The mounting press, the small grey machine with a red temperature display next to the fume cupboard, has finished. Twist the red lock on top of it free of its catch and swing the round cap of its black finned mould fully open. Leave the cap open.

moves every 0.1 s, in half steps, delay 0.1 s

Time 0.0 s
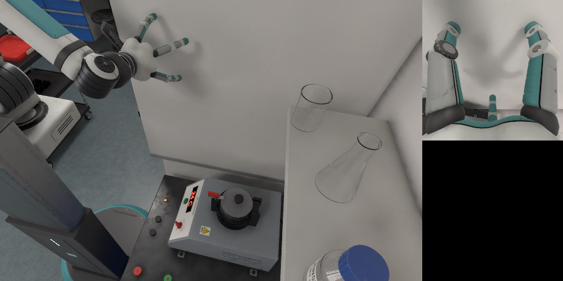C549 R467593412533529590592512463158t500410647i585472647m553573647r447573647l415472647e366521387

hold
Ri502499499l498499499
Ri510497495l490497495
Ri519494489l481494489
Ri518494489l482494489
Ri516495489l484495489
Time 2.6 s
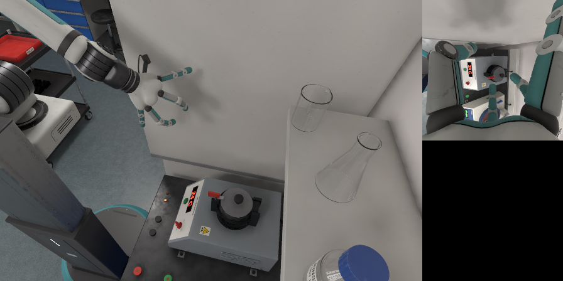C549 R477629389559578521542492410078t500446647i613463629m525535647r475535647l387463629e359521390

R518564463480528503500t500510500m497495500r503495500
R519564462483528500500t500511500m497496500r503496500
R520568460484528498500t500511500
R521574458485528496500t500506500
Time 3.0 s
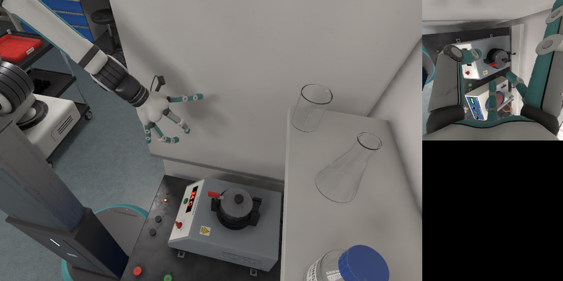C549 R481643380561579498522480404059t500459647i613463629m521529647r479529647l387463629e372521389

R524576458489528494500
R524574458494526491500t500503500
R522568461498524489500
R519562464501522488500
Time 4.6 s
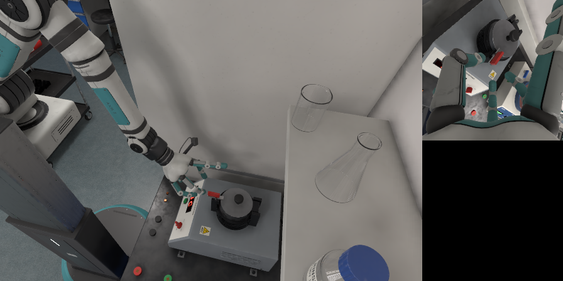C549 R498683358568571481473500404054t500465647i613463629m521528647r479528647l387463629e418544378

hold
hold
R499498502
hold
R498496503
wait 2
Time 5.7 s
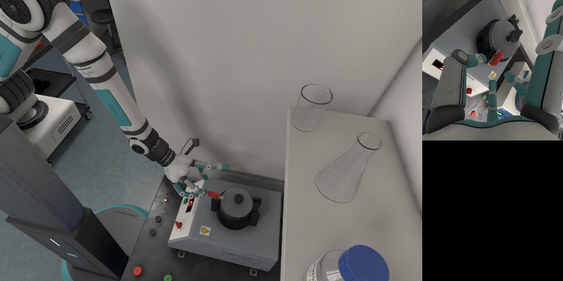C549 R499684357568571481473500404046t500469647i613463629m518525647r482525647l387463629e419545377

R510508497t500506499m496495499r504495499
R510508497t500506499m496495499r504495499
R508508496t500506500m497495500r503495500
R508508496m497496500r503496500
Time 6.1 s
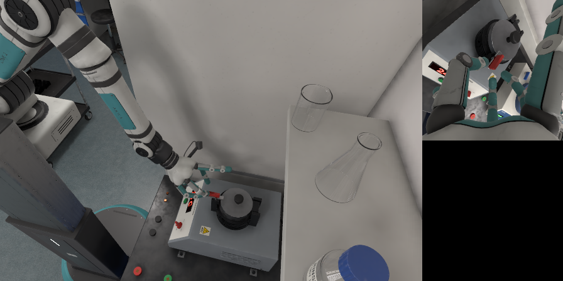C549 R501687356568571481473500404032t500476646i613463629m514520647r486520647l387463629e421548377

R510508497t500504500m497496500r503496500
R508508499t500505500m497495500r503495500
R507508498t500505500m497496500r503496500
R508506496t500505500m497496500r503496500
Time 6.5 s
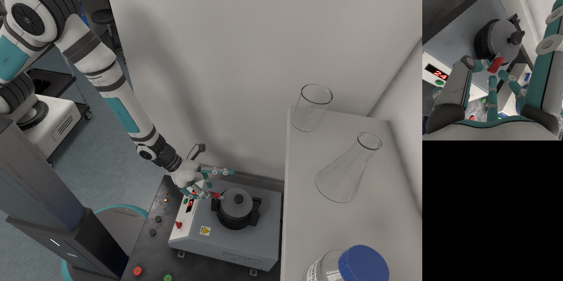C549 R504689355568571481473500404021t500482647i613463629m511515647r489515647l387463629e424550376

R507506498t500505500m497495500r503495500
R503504500t500505500m497495500r502497500
R502502501t500505500m499499499r500500499
Rt500505500m500500499
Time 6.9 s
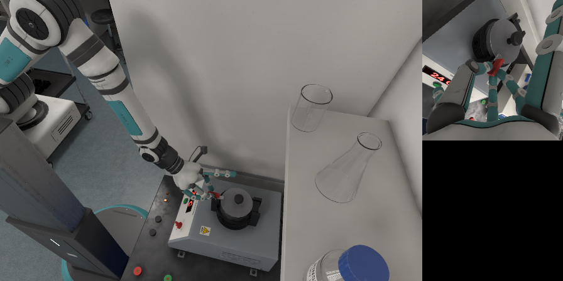C549 R505690355568571481473500404011t500488647i613463629m508512648r492512647l387463629e425551375

Rt500505500
Rt500505500
Rt500506497m497495497r502495498
Rt500517488i497501502m490485490r509485491l503501502
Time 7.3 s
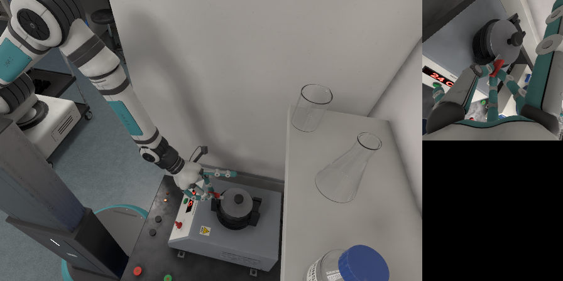C549 R505690355568571481473500404010t500492647i613463629m508513647r492514646l387463629e425552376

Rt500527477i494502505m484477481r514477482l506502505
Rt500524481i494502505m486480484r512479485l506502505
Rt500521484i494502505m489483487r510481487l506502505
Ri494502505l506502505
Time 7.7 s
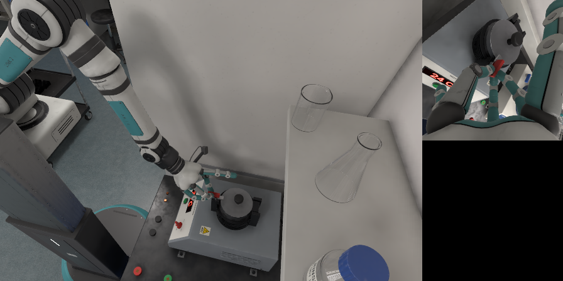C549 R506690355568571480473500404007t500493646i606465634m507511646r494513646l394465634e425552376

R496496499501494498500i494502505l506502505
R495496496501486498500t500524481i494502504m487480484r511479484l506502504
R496496492500476500500t500527478i494502504m486478482r512477482l506502504
R496496485500468500500t500530474i494502504m485477480r514475479l506502504
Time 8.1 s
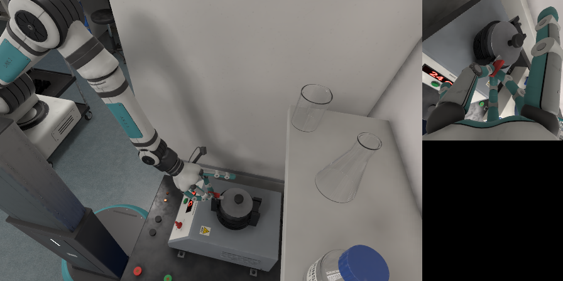C549 R505690354569571488483500402006t500492646i599468640m506510645r494512646l401468640e424552372

R498496483501462498500i494502504l506502504
R499496482501462498500m487479482r515478480
R499498482500462500500i498501501r515479481l502501501
R502498481500462500500t500533472m489480483
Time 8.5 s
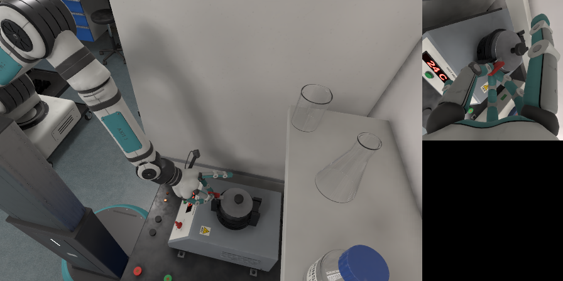C549 R505690352570571507511500401005t500492646i594469644m505509645r494511645l406469644e422553364

R504496485501462498500
R504496488501462498500t500530475i499500500m487479482r512476480l501500500
R506494489500462500500
R506494489499462502500i498501501m487478482r511475480l502501501
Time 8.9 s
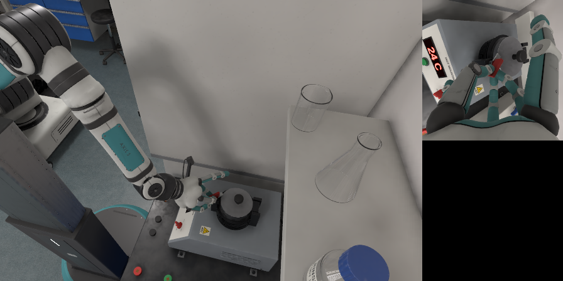C549 R506690350565571527539500408005t500493645i593470644m506510645r495512645l407470644e422557356

R507494490499462502500i497501501l503501501
R509494492499462502500
R509494492499462502500
R510494493498462503500
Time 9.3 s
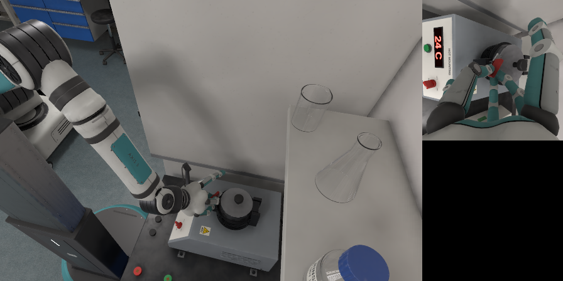C549 R507690349554572544564500423005t500493645i590471645m506510645r495511645l410471645e423562352

R511494496496464502500
R512494497497464500500
R512496497499462502500
R512496497500462500500
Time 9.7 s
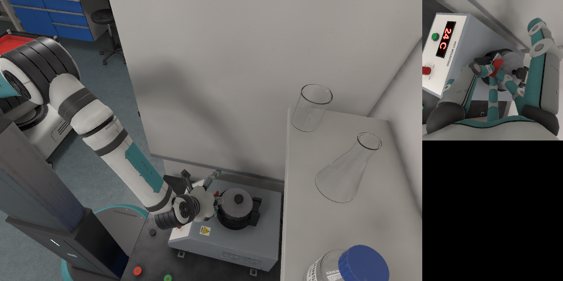C549 R508690348538574556583500444004t500493645i590471645m506509645r495511645l410471645e426569349

R511496498500466500500i499500500r510475481l501500500
R510496500501472498500
R509496502501482498500
hold
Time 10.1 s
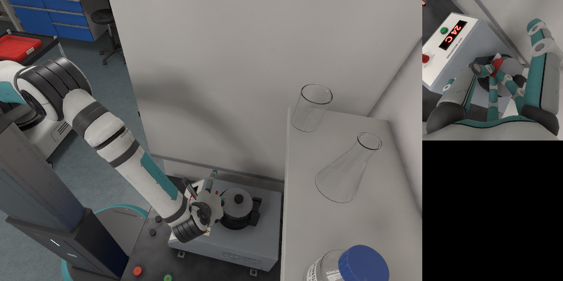C549 R510690347525573564593501463004t500492645i589471645m506509645r495511645l411471645e429576347

hold
Rt500516488i493502502m497494495r502492494l492498496
Rt500488499i487505504m505507500r495507500l483495490
Rt500485501i481507506l484495490
